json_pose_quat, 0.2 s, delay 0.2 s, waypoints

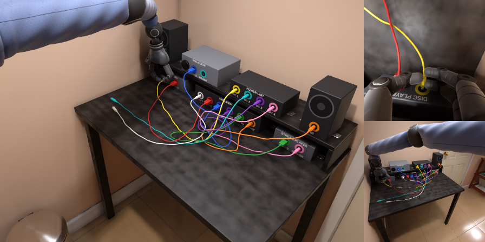R 917 -724 34, 3 -13 -99, 76 65 -6, 1, tips 0 -14 159, 15 8 160, -15 11 161. Base. Camera -411 -650 775, 80 -10 -60, -12 -99 1
{"arm": {"position": [0.917, -0.724, 0.034], "rotation": [0.041, 0.418, 0.906, -0.054], "gripper": 0.001, "thumb": [0.000, -0.014, 0.159], "index": [0.015, 0.008, 0.160], "middle": [-0.015, 0.011, 0.161]}, "base": [0.000, 0.000, 0.000]}

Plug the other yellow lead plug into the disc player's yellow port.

{"arm": {"position": [0.920, -0.729, 0.035], "gripper": 0.000, "thumb": [0.000, 0.010, 0.141], "index": [0.015, -0.010, 0.148], "middle": [-0.015, -0.010, 0.148]}}
